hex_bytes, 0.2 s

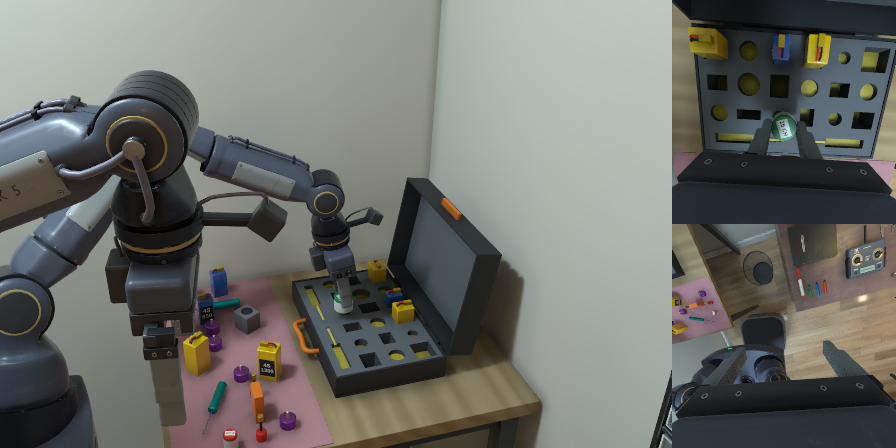R -139 413 505, 0 100 0, 12 0 -99, 110. L 16 776 1155, 16 99 4, 26 -1 -97, 35. Base. Camera 1669, 0 47 88, 100 0 0

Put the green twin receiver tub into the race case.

8037FC7FF80080080000097B6448658088127D8C27800800800
